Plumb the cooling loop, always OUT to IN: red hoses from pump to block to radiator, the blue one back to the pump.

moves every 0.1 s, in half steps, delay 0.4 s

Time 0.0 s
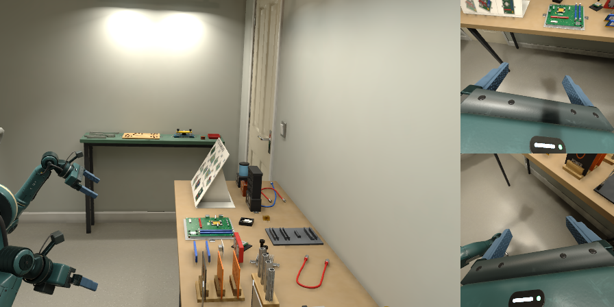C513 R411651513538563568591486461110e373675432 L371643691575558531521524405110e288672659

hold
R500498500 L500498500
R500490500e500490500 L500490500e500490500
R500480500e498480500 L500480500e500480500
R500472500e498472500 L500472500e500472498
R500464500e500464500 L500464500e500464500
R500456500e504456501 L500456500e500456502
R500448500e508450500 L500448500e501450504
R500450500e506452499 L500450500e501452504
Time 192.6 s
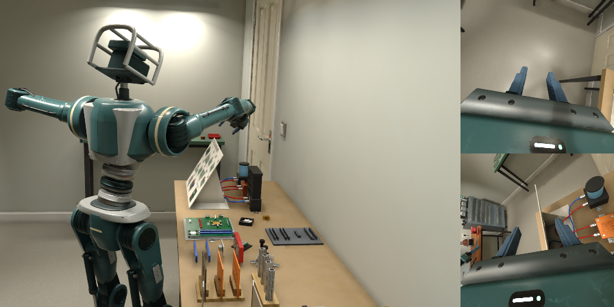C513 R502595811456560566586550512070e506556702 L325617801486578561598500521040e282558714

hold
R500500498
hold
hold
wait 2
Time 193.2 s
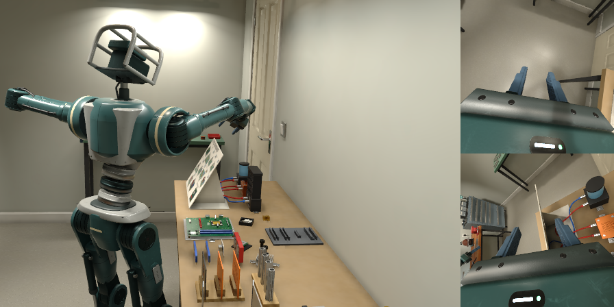C513 R502595811456560566586550512070e506556702 L325617801486578561598500521040e282558714

hold
hold
hold
hold
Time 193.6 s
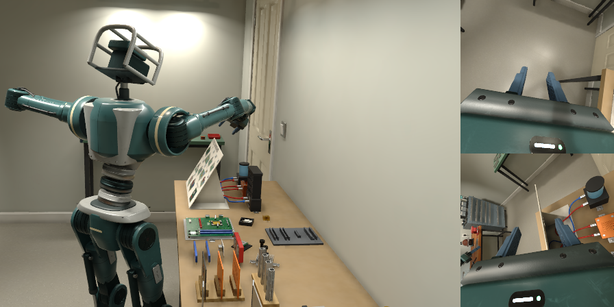C513 R502595811456560566586550512070e507556702 L325617801486578561598500521040e282558714

hold
hold
hold
hold
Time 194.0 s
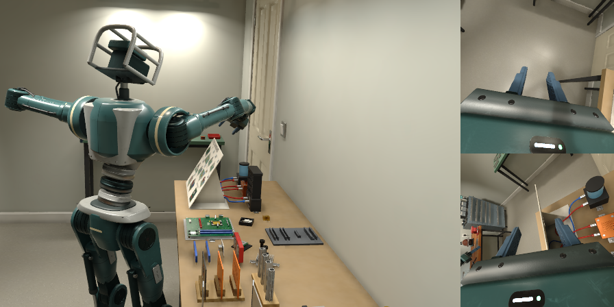C513 R502595811456560566586550512070e507556702 L325617801486578561598500521040e282558714

done
